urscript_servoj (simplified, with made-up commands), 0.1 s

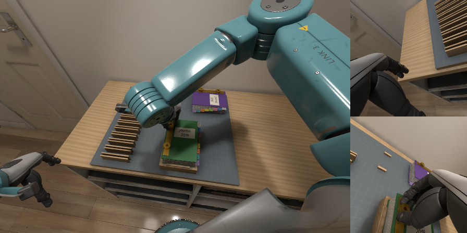R joints 115 20 -111 121 74 -102 151, 448 -129 120, 0 0 -100, 63 -78 0, 13, tips 14 32 125, 23 59 125, 6 60 125. L joints 25 31 -12 144 27 -114 35, 411 237 102, -8 0 -100, -100 0 8, 96, tips 15 12 123, 21 -106 124, 4 -106 125. Torso joints 220. Base. Head -23 50. Camera 176 -30 508, 59 -25 -77, -39 -92 0
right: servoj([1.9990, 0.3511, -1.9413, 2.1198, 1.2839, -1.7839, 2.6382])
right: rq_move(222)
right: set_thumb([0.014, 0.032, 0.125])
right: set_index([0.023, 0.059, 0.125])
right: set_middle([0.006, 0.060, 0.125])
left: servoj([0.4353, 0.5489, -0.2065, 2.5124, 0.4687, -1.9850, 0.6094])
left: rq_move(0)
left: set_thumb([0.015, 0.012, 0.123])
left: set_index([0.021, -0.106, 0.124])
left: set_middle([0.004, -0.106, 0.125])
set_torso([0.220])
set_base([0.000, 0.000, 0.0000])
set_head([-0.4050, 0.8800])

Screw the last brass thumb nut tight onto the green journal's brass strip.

right: servoj([2.0012, 0.3367, -1.9410, 2.0972, 1.3124, -1.7896, 2.6697])
right: rq_move(255)
right: set_thumb([0.019, 0.046, 0.120])
right: set_index([0.022, 0.051, 0.123])
right: set_middle([0.006, 0.053, 0.122])
left: servoj([0.4319, 0.5498, -0.2051, 2.5105, 0.4688, -1.9807, 0.6080])
set_base([0.000, 0.000, 0.0004])
set_head([-0.4035, 0.8803])
